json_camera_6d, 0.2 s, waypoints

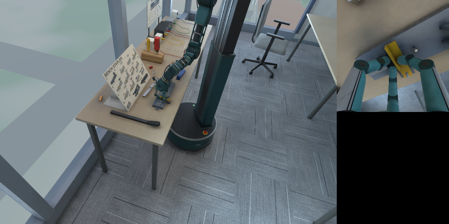R -44 -102 1456, -5 67 74, 97 -15 20, 18, tips 0 -16 152, 18 10 151, -13 8 152. Base. Camera 1024, 7 -69 -72
{"arm": {"position": [-0.044, -0.102, 1.456], "rotation": [-0.241, -0.726, 0.644, 0.969, -0.148, 0.196], "gripper": 0.018, "thumb": [0.000, -0.016, 0.152], "index": [0.018, 0.010, 0.151], "middle": [-0.013, 0.008, 0.152]}, "base": [0.000, 0.000, 0.000]}

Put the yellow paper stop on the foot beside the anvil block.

{"arm": {"position": [-0.044, -0.102, 1.456], "rotation": [-0.241, -0.726, 0.644, 0.969, -0.148, 0.196], "gripper": 0.024, "thumb": [0.000, -0.017, 0.152], "index": [0.024, 0.013, 0.153], "middle": [-0.015, 0.009, 0.152]}, "base": [0.000, 0.000, 0.000]}
